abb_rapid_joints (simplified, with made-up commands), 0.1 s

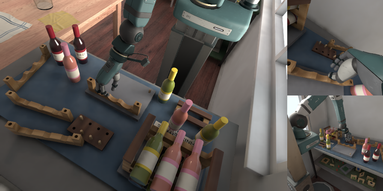R joints 19 45 119 -18 0, 541 -147 919, -5 2 -100, 95 -32 -6, 15, tips 15 32 124, 24 62 125, 7 62 125. Torso joints 766. Base. Camera 839 97 1427, -56 -19 -81, -49 86 13
MoveAbsJ [18.7,45.0,118.7,-17.6,0.0], v10, fine, tool0;
g_MoveTo 15.4;
Set_thumb [15.4,31.7,124.1];
Set_index [23.8,62.0,125.2];
Set_middle [6.6,62.1,125.0];
Set_torso [765.6];
Set_base [0.0,0.0,0.0];

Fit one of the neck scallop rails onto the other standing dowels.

MoveAbsJ [18.7,44.4,119.0,-17.2,0.0], v150, fine, tool0;
g_MoveTo 15.5;
Set_thumb [15.3,31.8,124.1];
Set_index [23.8,62.4,125.1];
Set_middle [6.6,62.3,125.1];
Set_torso [741.8];
